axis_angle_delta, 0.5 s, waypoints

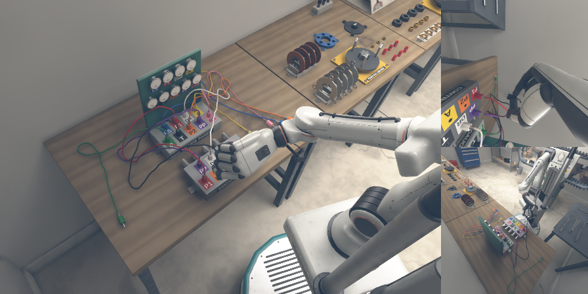R 349 382 194, 56 62 -55, -69 72 11, 1, tips 25 49 154, 26 79 156, 9 64 89, -14 61 79, -31 59 72. Base. Camera -175 574 1059, 54 -21 -82, -30 -95 5

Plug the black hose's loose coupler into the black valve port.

position: 12.3 -5.0 -7.2; rotation: 0.52 -0.84 0.15 16.7; gripper: 0.0; thumb: 0.3 2.5 -1.4; index: 0.5 -2.3 -1.4; middle: 0.0 0.0 0.0; ring: 0.0 0.0 0.0; little: 0.1 0.0 0.1
base: 0.0 0.0 0.0
